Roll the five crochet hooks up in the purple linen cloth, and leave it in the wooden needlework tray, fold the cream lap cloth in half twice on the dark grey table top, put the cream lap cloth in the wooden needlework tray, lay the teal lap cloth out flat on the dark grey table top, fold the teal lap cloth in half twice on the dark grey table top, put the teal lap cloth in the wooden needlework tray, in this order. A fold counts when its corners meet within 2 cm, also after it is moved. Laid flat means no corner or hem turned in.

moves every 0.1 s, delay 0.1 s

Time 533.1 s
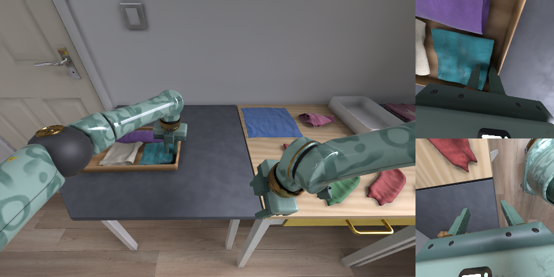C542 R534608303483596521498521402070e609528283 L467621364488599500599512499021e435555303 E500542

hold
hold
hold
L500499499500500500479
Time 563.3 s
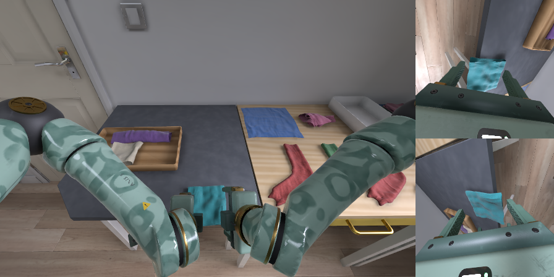C542 R514613299478581554499556417095e585540298 L488616303501582557502443582085e429542304 E500542

R498500500501500501503e497499501
R500500499500500500500
hold
hold
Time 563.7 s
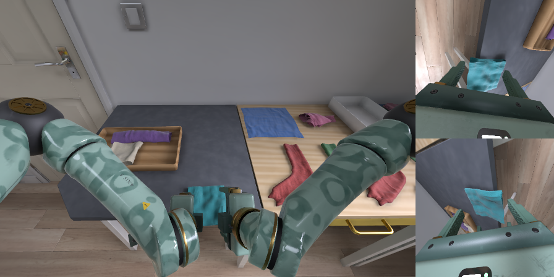C542 R512613299476579556498557418098e584541299 L488616303501582557502443582085e429542304 E500542

hold
R500500500 L500500500
R499502502 L500502501
R499504503 L500503502
R499504503 L500503502
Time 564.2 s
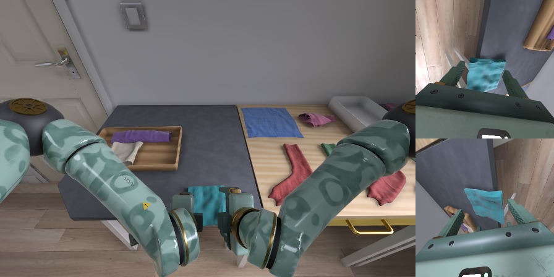C542 R512614300476579556498557418098e584541299 L488617303501582557502443582085e429542304 E500542

R499504503 L500504502
R499504503 L500504502
R498504502 L500504503
R498504502 L500504503
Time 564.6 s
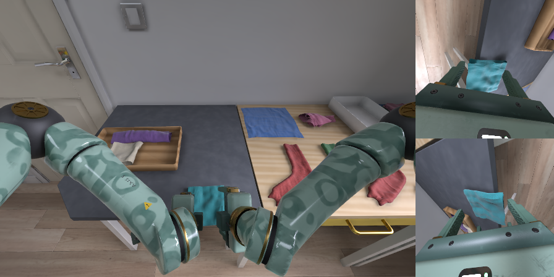C542 R511616301476579556498557418098e584542299 L488619304501582557502443582085e429544304 E500542

R499504503 L500504503
R499504503 L500503503
R499504503 L500503502
R499504503 L500504502501499499500
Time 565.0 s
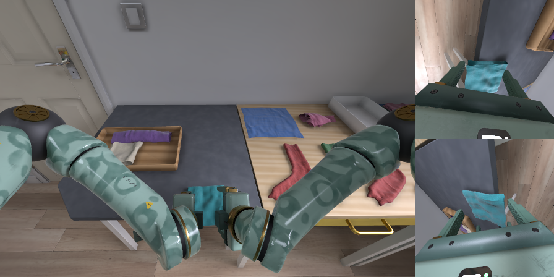C542 R511618303476579556499557418098e583544299 L488620306501582557502443582085e428545304 E500542

R499504503 L500504503
R499504503 L500504503500500500500
R498504503 L500504502500500500503
R498503503 L500503502500500500500
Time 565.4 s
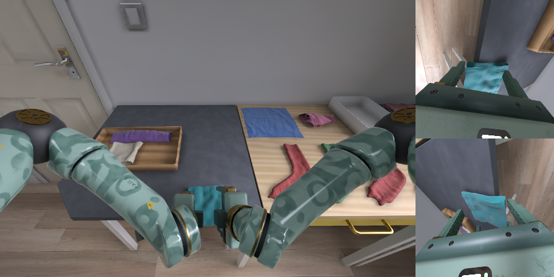C542 R510620304476579556498557418098e583545299 L488622307501582557501443582086e428547304 E500542

R498503503 L500503503
R499504503 L500503503
R499504502500500499500 L500504502
R499504502 L501504502
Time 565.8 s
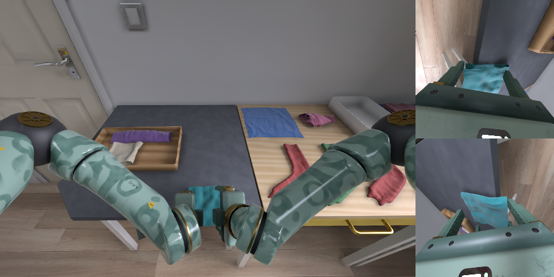C542 R510622306477579556499557418098e583546299 L488624308501582557501443582088e427548303 E500542

R499504503 L500504502
R499504503 L500504503
R498504503 L500503503
R498504503 L500503502
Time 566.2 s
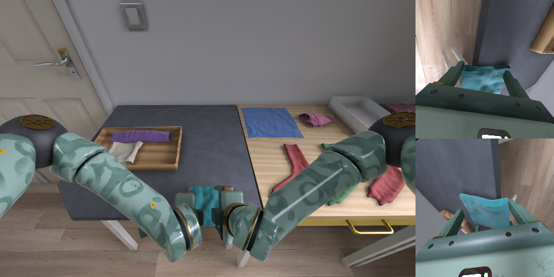C542 R509624307477580556499557418098e582547299 L488626310501582557501443582088e427549303 E500542

R499503502 L500503502
R499502501 L500502502
hold
R500500500
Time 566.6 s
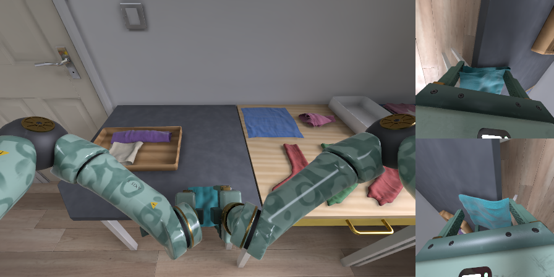C542 R509625308477580556499557418098e582548299 L488627311501582557501443582088e427550303 E500542

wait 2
R500498500 L500498499
R500496500 L500496499
R500494499 L500494500
R500493499 L500493500
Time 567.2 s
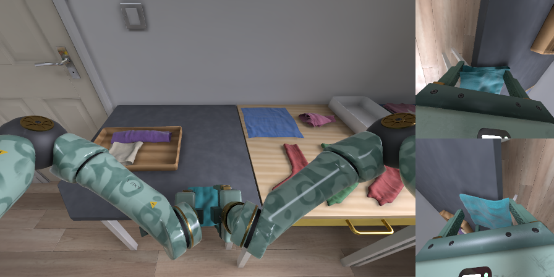C542 R509624308477580556499557418098e582547299 L488626311501582557501443582088e426549303 E500542

R500493500 L500492500
R500493500 L500491500
R500493500500500501500 L500492500
R500493500 L500492500
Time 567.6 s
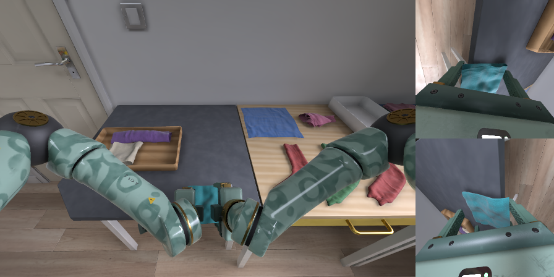C542 R509622308477580556499557418098e582546299 L488623311501582557501443582088e426547303 E500542

R500493500 L500492500501500500500
R500493500 L500492500
R500493500e499491501 L500492500
R500493500 L500492500
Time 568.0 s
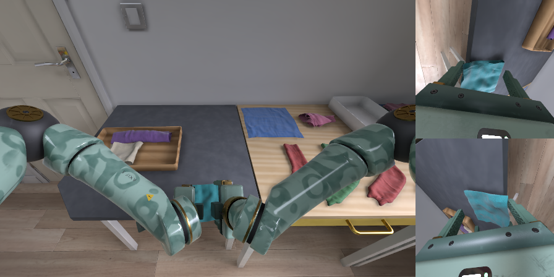C542 R509619308476579556498557418098e583544299 L488620311501582558501442582088e426545304 E500542

R500494500 L500493500
R500495500 L500495500
hold
L500499499
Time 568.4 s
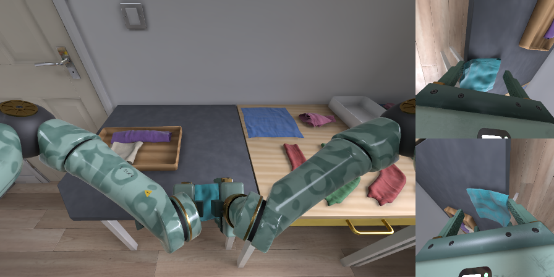C542 R509616309476579556499557418098e583541299 L488617311501582558501442582088e426543304 E500542

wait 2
L500502497500500500490
L500504494500500500479
L500504493
L500503494500500500490
